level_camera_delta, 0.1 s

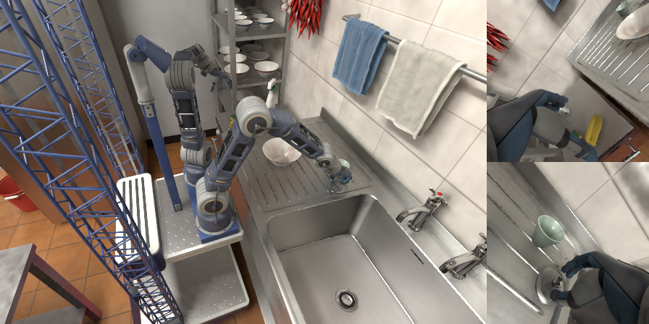R 394 792 732, 5 100 1, 98 -5 20, 33, tips 13 18 104, 20 63 105, 5 63 105, -9 34 55. L -119 606 1219, 0 100 0, -94 0 -33, 81, tips 13 10 103, 18 -89 104, 3 -89 105, -11 -90 102. Camera 1725, -1 68 74, 100 1 0

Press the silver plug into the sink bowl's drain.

R500512501500500500490t500503499i500498499m500498500r500500500 L500500500500500500500
